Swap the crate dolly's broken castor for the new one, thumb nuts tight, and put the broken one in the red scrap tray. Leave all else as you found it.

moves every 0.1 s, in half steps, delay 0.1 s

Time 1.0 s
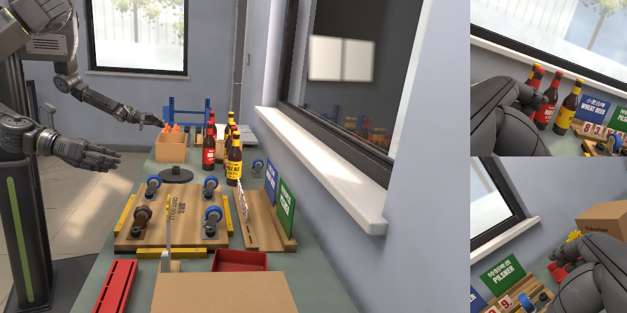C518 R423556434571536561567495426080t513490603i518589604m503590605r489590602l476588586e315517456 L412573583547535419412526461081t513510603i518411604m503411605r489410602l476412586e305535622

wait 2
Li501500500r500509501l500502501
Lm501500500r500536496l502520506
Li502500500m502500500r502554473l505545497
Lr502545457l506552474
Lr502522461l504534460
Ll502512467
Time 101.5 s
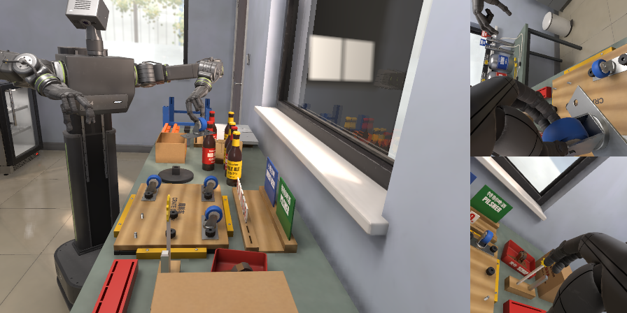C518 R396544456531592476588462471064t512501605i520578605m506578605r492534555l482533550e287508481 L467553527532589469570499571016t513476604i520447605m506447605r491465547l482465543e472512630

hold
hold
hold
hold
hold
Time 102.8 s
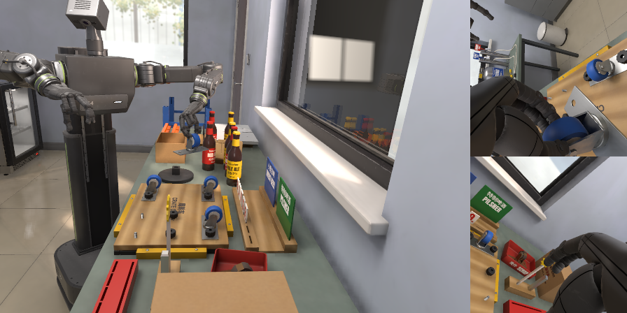C518 R396544456532592477588462471064t512501605i520578605m506578605r492534555l482533550e287508481 L464564519531588465575499566016t514476604i520447605m505448605r491464547l482465543e473516622

B500499501
B501495504
B502488509
B502482514
L494498496500500500500 B503476519
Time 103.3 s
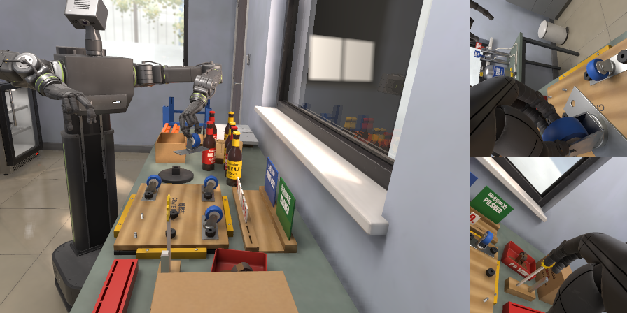C518 R397544455532592477589463473064t512501605i520578605m506578605r492534555l482533550e287508478 L464564519531588465574500567016t514476604i520447605m504448605r491464547l482465543e471516621

B504471523
B505465528
L498498500t500472488 B506460532
B507455536
B507451539
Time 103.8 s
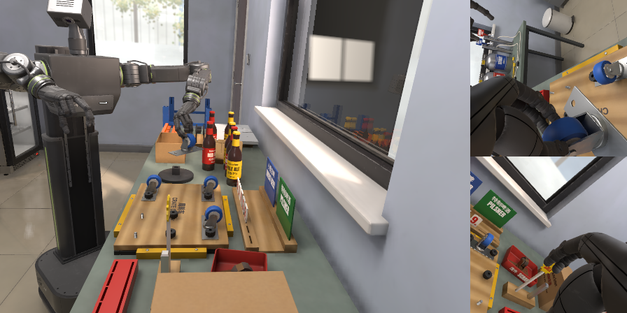C518 R399544446534592480591462482064t512501605i520578605m506578605r492534555l482533550e287508460 L459564517535588469567500574016t513476604i520447605m504448605r491464547l482465543e458516620

B508447542
B509443545
B510440548
B510437551
B511435552
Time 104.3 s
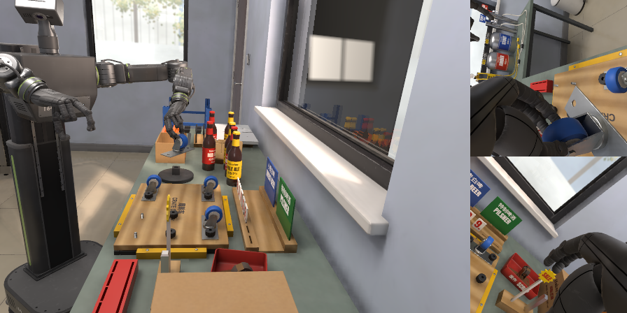C518 R405544433537592487593462498064t512501605i520578605m506578605r492534555l482533550e292508429 L452564513540588475553500585016t513476604i520447605m504448605r491464547l482465543e434516614

B511433554
B512432555
B512431555
B512431555
B511431555
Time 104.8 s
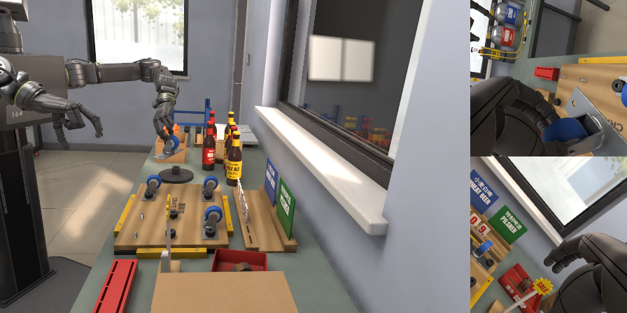C518 R415544418539592495591462517064t512501605i520578605m506578605r492534555l482533550e306508391 L445564506544588484535500594016t513476604i520447605m504448605r491464547l482465543e406516602

B511432555
B511433554
B511435552
B510437550
B510440548
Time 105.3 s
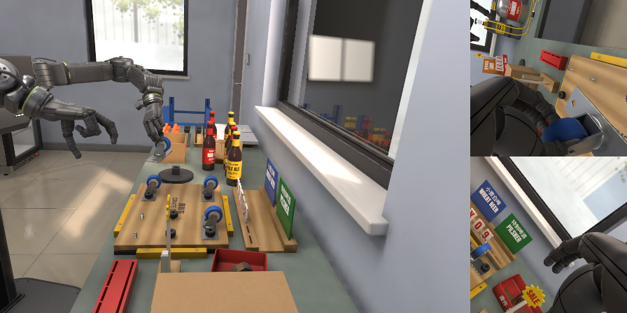C518 R428544406539592503586462535064t512501605i520578605m506578605r492534555l482533550e327508357 L439564498546588493515500599016t513476604i520447605m504448605r491464547l482465543e382516584

B509443545
B508447542
B508452539
B507457535
B506461531
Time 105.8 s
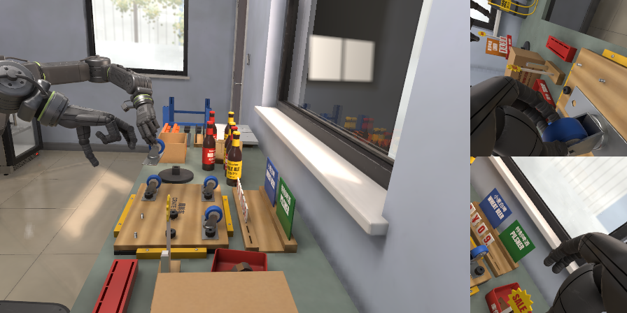C518 R440544399538592509579462549064t512501605i520578605m506578605r492534555l482533550e349508333 L436563491547588501498500600016t513476604i520447605m504448605r491464547l482465543e365516566

B505466527
B504471523
B503477518
B502483513
B501489509
